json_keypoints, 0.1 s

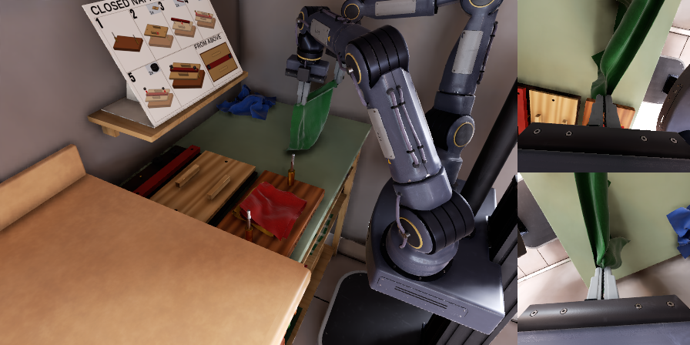R 412 -306 230, 9 -5 -99, 94 -31 10, 2. L 462 -100 230, 6 -1 -100, -99 -10 -6, 2. Base. Camera 161 797 680, 35 -71 -61, -89 -45 1
{"right": {"points": [402.0, -299.7, 349.5, 402.0, -302.5, 229.1, 422.6, -309.3, 231.2]}, "left": {"points": [454.2, -99.5, 350.2, 450.7, -101.4, 229.8, 472.4, -99.3, 231.1]}, "base": [0.0, 0.0, 0.000]}

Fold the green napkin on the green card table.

{"right": {"points": [386.0, -315.6, 378.1, 386.1, -321.3, 257.8, 405.9, -325.3, 259.7]}, "left": {"points": [415.2, -108.6, 378.2, 413.7, -109.5, 257.8, 433.6, -107.9, 259.3]}}
